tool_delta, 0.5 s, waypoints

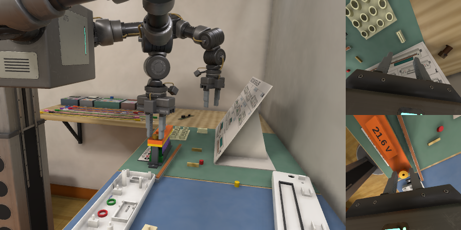R -48 234 733, 0 100 0, 90 0 -44, 31. L 180 195 1083, 0 100 0, 78 0 62, 55. Camera 337, 1 23 97, 100 -3 0

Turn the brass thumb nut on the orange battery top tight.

R499500500500500365500 L500500500
